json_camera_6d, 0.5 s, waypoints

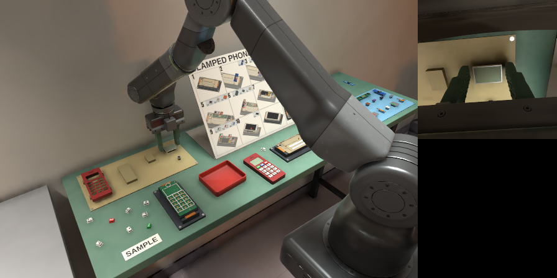R -130 16 962, 4 81 58, 84 -35 42, 48. Base. Camera 594, -4 -81 -58
{"arm": {"position": [-0.130, 0.016, 0.962], "rotation": [-0.547, -0.472, 0.691, 0.836, -0.347, 0.425], "gripper": 0.048}, "base": [0.000, 0.000, 0.000]}

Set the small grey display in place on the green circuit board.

{"arm": {"position": [-0.130, 0.004, 0.950], "rotation": [-0.547, -0.471, 0.692, 0.836, -0.347, 0.424], "gripper": 0.035}, "base": [0.000, 0.000, 0.000]}
